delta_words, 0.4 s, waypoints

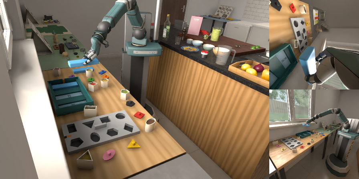R -255 393 1011, -69 67 -27, 36 0 -93, 30, tips 16 16 124, 15 78 125, 6 45 62. Base. Camera 643, 3 48 88, 100 -5 0

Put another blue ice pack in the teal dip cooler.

R left 42 down 119 near 61 tipleft 1 close 15t501520496i503479496m500500500 B500500500
